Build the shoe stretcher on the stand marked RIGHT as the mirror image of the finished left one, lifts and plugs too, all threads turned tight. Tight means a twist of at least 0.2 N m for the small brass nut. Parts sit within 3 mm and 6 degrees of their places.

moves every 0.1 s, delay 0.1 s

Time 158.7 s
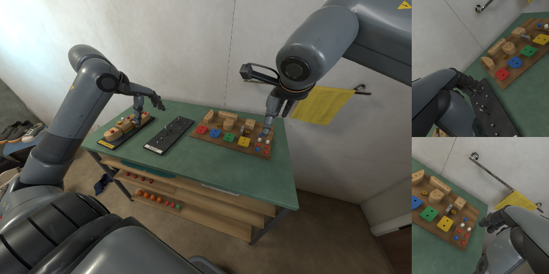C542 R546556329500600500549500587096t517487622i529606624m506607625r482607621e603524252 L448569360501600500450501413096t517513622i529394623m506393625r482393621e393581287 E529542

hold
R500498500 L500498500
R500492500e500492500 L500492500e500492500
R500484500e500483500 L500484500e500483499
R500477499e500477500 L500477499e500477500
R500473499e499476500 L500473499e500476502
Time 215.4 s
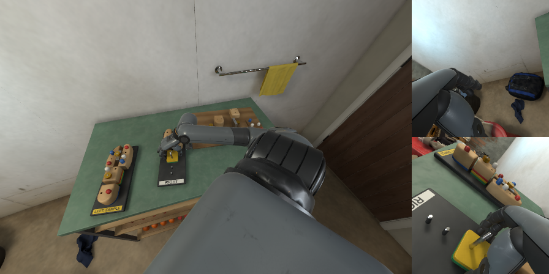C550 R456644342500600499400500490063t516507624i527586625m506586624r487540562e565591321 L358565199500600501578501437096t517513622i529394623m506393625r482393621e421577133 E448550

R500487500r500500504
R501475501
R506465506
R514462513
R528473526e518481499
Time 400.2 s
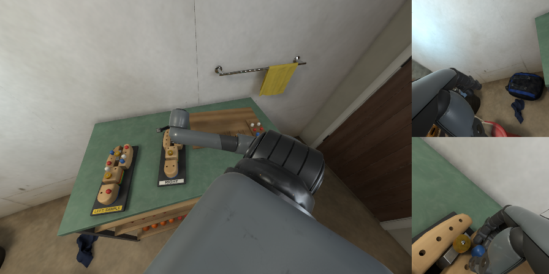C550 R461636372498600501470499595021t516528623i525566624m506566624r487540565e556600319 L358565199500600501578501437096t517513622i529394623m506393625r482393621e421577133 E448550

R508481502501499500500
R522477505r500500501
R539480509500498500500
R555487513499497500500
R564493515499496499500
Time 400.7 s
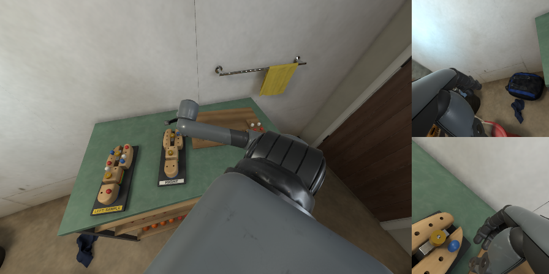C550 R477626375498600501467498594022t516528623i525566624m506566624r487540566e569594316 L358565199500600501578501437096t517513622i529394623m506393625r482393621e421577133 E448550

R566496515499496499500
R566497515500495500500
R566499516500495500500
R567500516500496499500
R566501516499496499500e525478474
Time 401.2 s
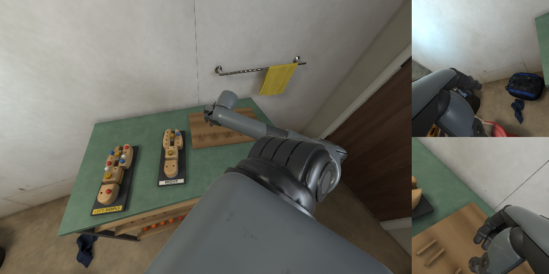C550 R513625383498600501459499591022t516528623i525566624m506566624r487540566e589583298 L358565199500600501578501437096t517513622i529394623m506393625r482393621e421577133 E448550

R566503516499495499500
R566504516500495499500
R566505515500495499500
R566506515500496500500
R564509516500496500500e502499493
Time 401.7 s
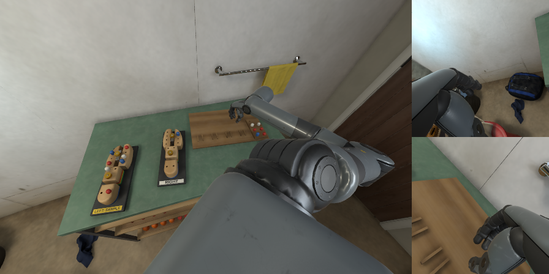C550 R548627391499600500451499587022t516528623i525566624m506566624r487540566e597573289 L358565199500600501578501437096t517513622i529394623m506393625r482393621e421577133 E448550

R562513515499497499500e497509498
R551516512499497499500
R535518508
R519514504500499499500
R507507501
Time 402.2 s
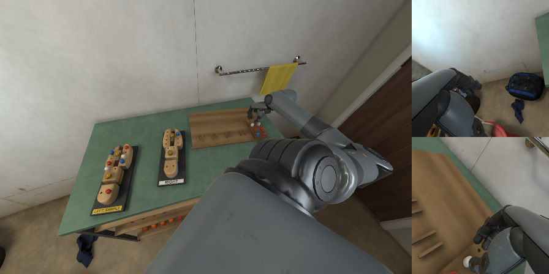C550 R571635396499600499447500585022t516528623i525566624m506566624r487540566e596576289 L358565199500600501578501437096t517513622i529394623m506393625r482393621e421577133 E448550

hold
hold
hold
R500511500501499500500
R500521500
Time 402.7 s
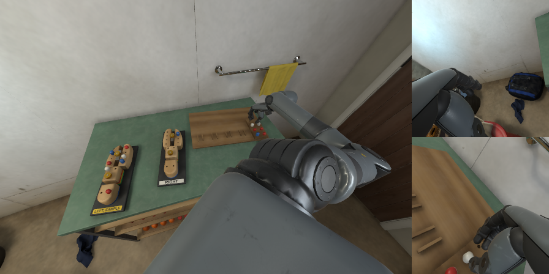C550 R572637396499600500447500585022t516528623i525566624m506566624r487540566e596577289 L358565199500600501578501437096t517513622i529394623m506393625r482393621e421577133 E448550

R500522500
R500517500
R500509500
hold
hold
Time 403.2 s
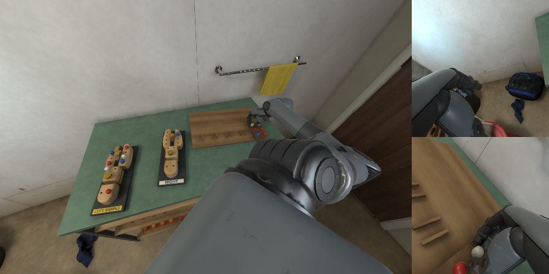C550 R572644396499600500447500585021t516528623i525566624m506566624r487540566e594580290 L358565199500600501578501437096t517513622i529394623m506393625r482393621e421577133 E448550

Rt501499500
Rt501502500i500498500m500497500
Rt500504500i500496500m500495500
hold
Rt500504500i500496500m500495500
Rt500504500i500496500m500495500
Rt500505500i500496500m500499500
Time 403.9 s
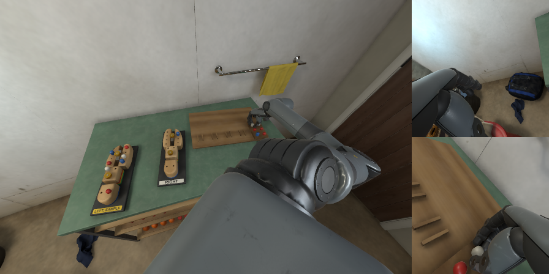C550 R572644396499600500447500585014t516531624i525561625m506561625r487540566e594580290 L358565199500600501578501437096t517513622i529394623m506393625r482393621e421577133 E448550

Rt501500500i500495500m500501500
Rt501503499i500499500m500497499
Rt501507498i500498499m500495498r500500498
R500501500t501512496i500497498m500493497r500500497
R500499500i500496498
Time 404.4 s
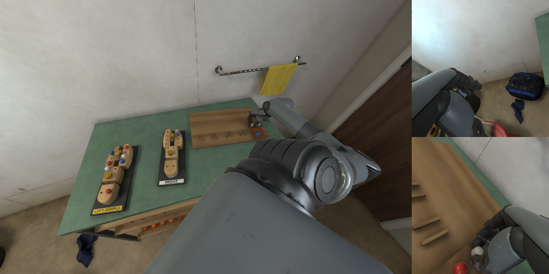C550 R572644396499600500447500585011t517532624i525560625m506559625r487540565e594580290 L358565199500600501578501437096t517513622i529394623m506393625r482393621e421577133 E448550

R500491500t501509498m500495499r500500497
R499480500t500507499i500496499m500496499r500500497
R494467499500499500500
R487456497500498500500t500507498r500500497
R474452493500497500500
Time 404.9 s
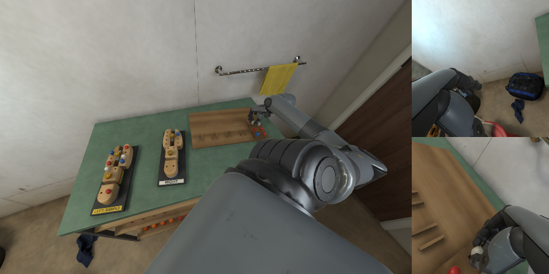C550 R570634396499600500446499584010t517533624i525560624m506559625r487540561e596576289 L358565199500600501578501437096t517513622i529394623m506393625r482393621e421577133 E448550

R462454489500496500500t501508498m500495498r500501497e501498497
R452460487500496500500t501510497e498504500
R446468486500496501500i500495498m500494497r500501498e499500505
R442475484499495501500r500501499e499497510
R440480483499495500500r500501499e497497514
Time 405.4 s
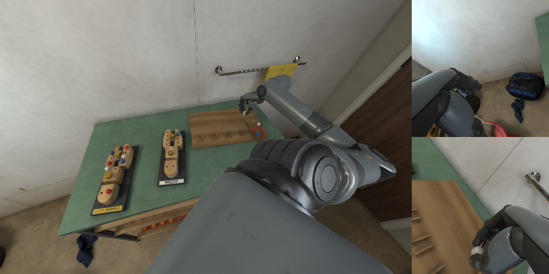C550 R547612390499600501440499580010t517533623i525559624m506559625r487542557e597574290 L358565199500600501578501437096t517513622i529394623m506393625r482393621e421577133 E448550

R439484483500495500500r500501499e495497518
R438487483500494501500e493497522
R438491483500494501500e491497526
R437494483500495501500e488496530
R437498483500495500500
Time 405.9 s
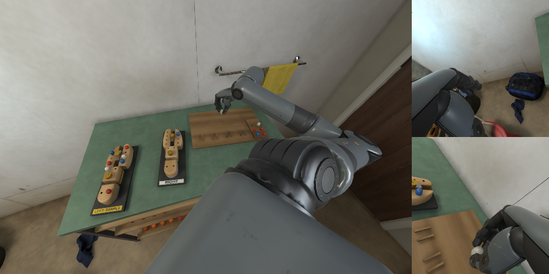C550 R514605381499600500432499574010t517533623i525559624m506559625r486543556e593572303 L358565199500600501578501437096t517513622i529394623m506393625r482393621e421577133 E448550

R437500482500494500500
R438503482500494501500
R437506482500495501500
R438510483500495501500
R438514484500495501500
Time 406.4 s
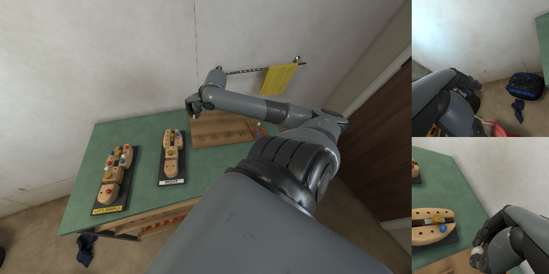C550 R480607372500600500425500567010t517533623i525559624m506559625r486543556e580568323 L358565199500600501578501437096t517513622i529394623m506393625r482393621e421577133 E448550

R440520484500495502500
R444526485500496502500
R452535486500496501500
R462541489500496501500
R478539493
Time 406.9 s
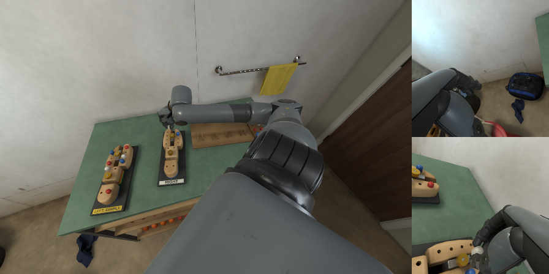C550 R451620364500600499420500561010t517533623i525559624m506559625r486543556e559577334 L358565199500600501578501437096t517513622i529394623m506393625r482393621e421577133 E448550

R492531497
R499518499t500511497i500496499
hold
hold
hold
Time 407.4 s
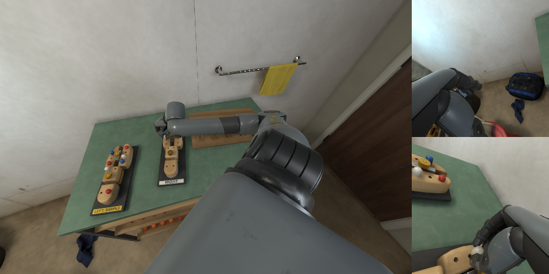C550 R447631363499600499420499560010t516533623i525560624m506559625r486543556e557583333 L358565199500600501578501437096t517513622i529394623m506393625r482393621e421577133 E448550

R500501500
R500503500
R500505500
R500505500
R500505500
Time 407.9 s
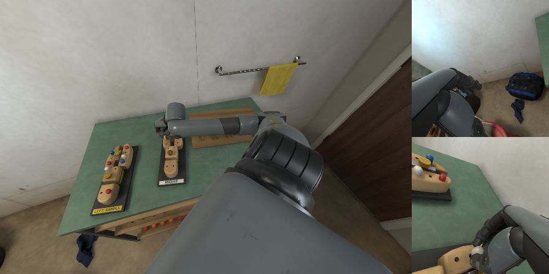C550 R447633363499600499420499560010t516533623i525560624m506559625r486543556e557583332 L358565199500600501578501437096t517513622i529394623m506393625r482393621e421577133 E448550

R500505500
R500505500
R500505500
R500505500
R500505500
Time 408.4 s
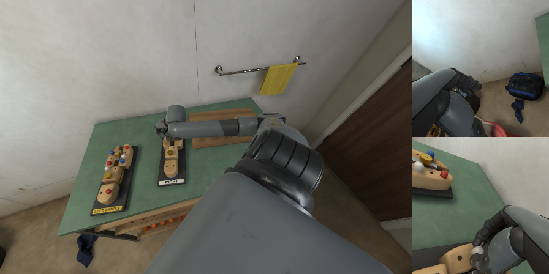C550 R447635363499600499420499560010t516533623i525560624m506559625r486543556e556585332 L358565199500600501578501437096t517513622i529394623m506393625r482393621e421577133 E448550

R500504500
hold
hold
hold
Rt500505499i500498500m500497499
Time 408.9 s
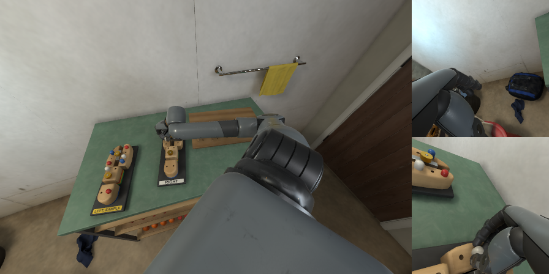C550 R447636363499600500420499560010t516533623i525560624m506559625r486543556e556585332 L358565199500600501578501437096t517513622i529394623m506393625r482393621e421577133 E448550

Rt500501500i500500501m500499500
Rt500499500i500501500m500501500
Rt500498500i500502500m500502500
Rt500498499i500503499m500502499
Rt500497500i500503500m500503500
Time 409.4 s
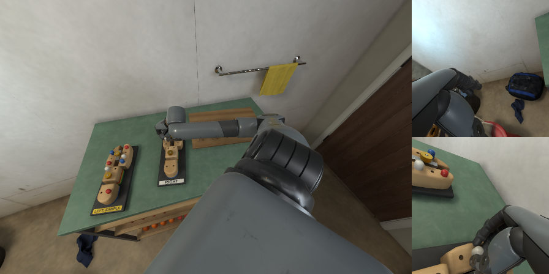C550 R447636363499600500420499560013t516532623i525562625m506561625r486543556e556585332 L358565199500600501578501437096t517513622i529394623m506393625r482393621e421577133 E448550

Rt500494500i500504500m500506500r500499504
Rt500494501i500504500m500504500r500499505
Rt500494501i500504500m500503500r500499505
Ri500502500r500499505
R501498500t501495501r500499505
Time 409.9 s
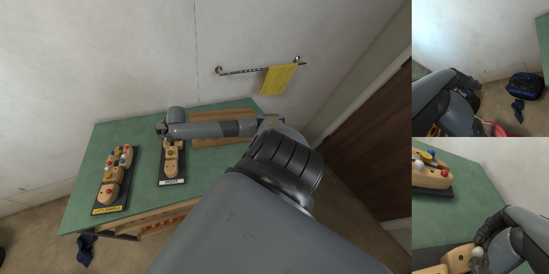C550 R447636363498600500420499560022t516528623i525567625m506566625r487541562e556585332 L358565199500600501578501437096t517513622i529394623m506393625r482393621e421577133 E448550

R501491499i500499500r500499504
R505482501t500499500
R513476503t500502500r500500501
R530478506t500503500
R547484509500499500500
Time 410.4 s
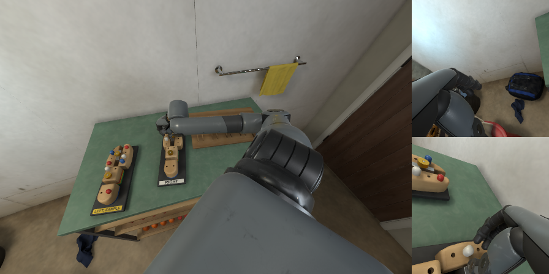C550 R453627364499600500420499560024t517526624i525566625m506566625r487540566e563578332 L358565199500600501578501437096t517513622i529394623m506393625r482393621e421577133 E448550

R558491511
R561495511499499500500e546462477
R561497511e542469471
R562498512500499499500e537477467
R562499513500499499500e533485464
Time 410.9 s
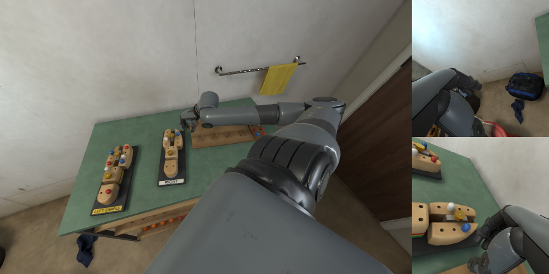C550 R485624370498600499419499558023t517527624i525566625m506566625r487540566e586561318 L358565199500600501578501437096t517513622i529394623m506393625r482393621e421577133 E448550

R563500513e528491463
R563501514e523508460
R563501514500499499500e517528456
R563503513e510536457
R563504512e504531464
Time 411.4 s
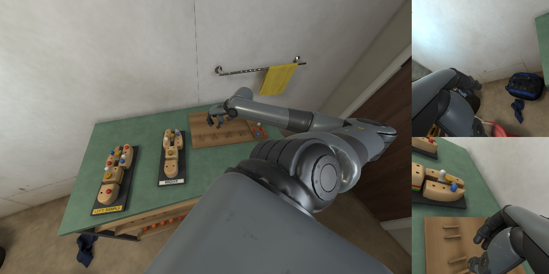C550 R519624376498600500418499557023t517527624i525566625m506566625r487540566e597567296 L358565199500600501578501437096t517513622i529394623m506393625r482393621e421577133 E448550

R562505512e503517474
R563506512499499499500e499517480
R563507512e497516486
R562508512499499500500
R560511512
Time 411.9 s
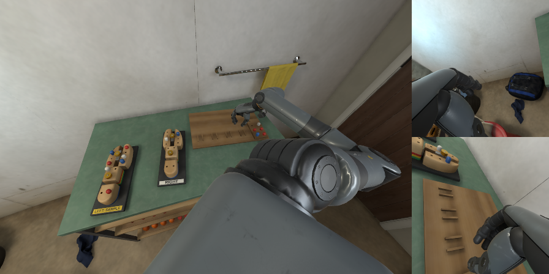C550 R552627382499600500417499556023t517527624i525566625m506566625r487540566e597576286 L358565199500600501578501437096t517513622i529394623m506393625r482393621e421577133 E448550

R556513511
R546515509
R531517506
R517513503
R507507501
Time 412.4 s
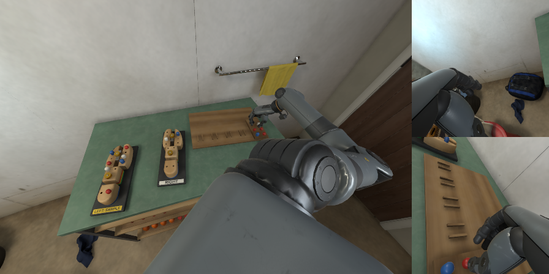C550 R573635386498600499417499556023t517527624i525566625m506566625r487540566e596578288 L358565199500600501578501437096t517513622i529394623m506393625r482393621e421577133 E448550

hold
hold
hold
R500511500
R500521501500499499500
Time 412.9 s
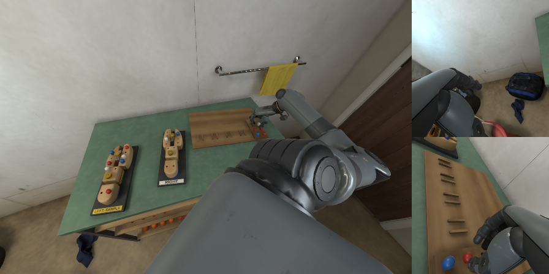C550 R573637386499600499417499556023t517527624i525566625m506566625r487540566e595578288 L358565199500600501578501437096t517513622i529394623m506393625r482393621e421577133 E448550

R500522501
R500517500
R500509499
hold
hold
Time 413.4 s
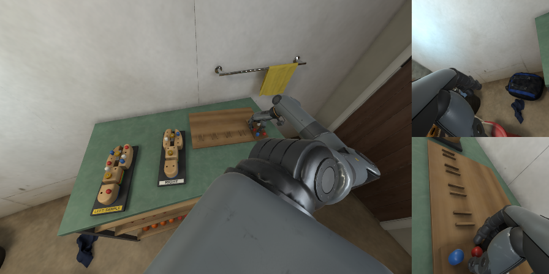C550 R573644386500600499416500555022t517527624i525566625m506566625r487540566e594581289 L358565199500600501578501437096t517513622i529394623m506393625r482393621e421577133 E448550

hold
Rt500504500i500498500m500497500
Rt500506500i500496500m500495500
Ri500495500m500495500
Rt500507499i500495500m500495500
Rt500507499i500495500m500495500
Rt500507499i500495500m500499500
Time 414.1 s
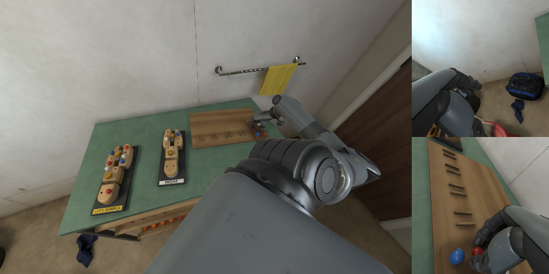C550 R573644386500600499416500555013t517531624i525561625m506561625r487540566e594581289 L358565199500600501578501437096t517513622i529394623m506393625r482393621e421577133 E448550

Rt501504499i500499500m500498499
Rt501508498i500498499m500497498r500500499
Rt501511496i500496498m500494497r500500497
Rt501512496
R500500501i500495498m500494498r500500497
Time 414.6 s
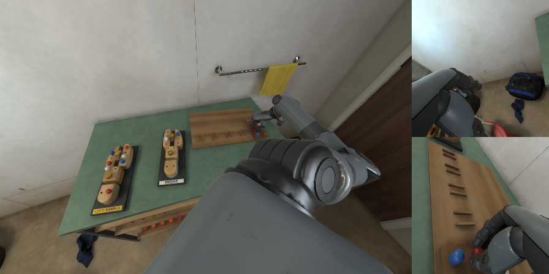C550 R573644386500600499416500555010t516533624i525559625m506560624r487541564e594581289 L358565199500600501578501437096t517513622i529394623m506393625r482393621e421577133 E448550

R500492501r500500497
R496482500
R482474498r500500497
R465471497e506489496
R449476496r500501497e504491500
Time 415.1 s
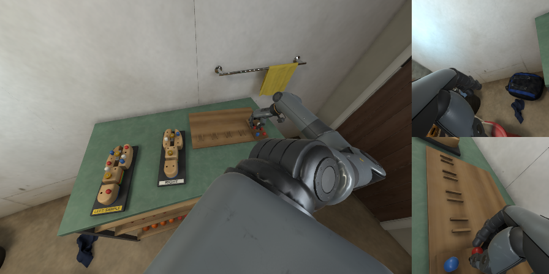C550 R568636386500600500417500555010t516533623i525559624m506560625r487541560e596578288 L358565199500600501578501437096t517513622i529394623m506393625r482393621e421577133 E448550

R438483495500499501500e501496504
R434488495
R434491495r500501498
R433493494
R433494494
